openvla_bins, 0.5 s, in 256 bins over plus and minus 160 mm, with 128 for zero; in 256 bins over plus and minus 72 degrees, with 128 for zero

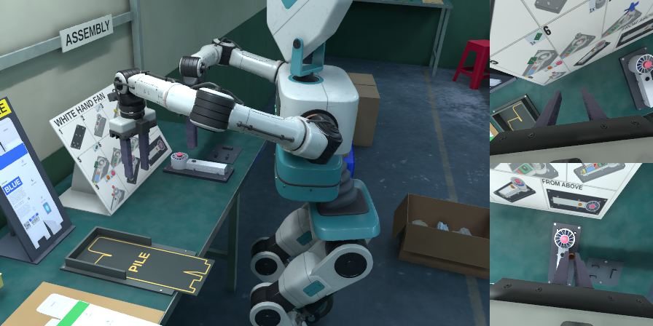R -171 -61 1529, -4 88 48, 27 -45 85, 13. L -303 18 1320, -4 88 47, 55 -37 75, 50. Base. Camera 755, 4 -88 -47

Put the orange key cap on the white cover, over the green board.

132 150 120 128 128 128 19 128 128 128 128 128 128 100 128 128 128
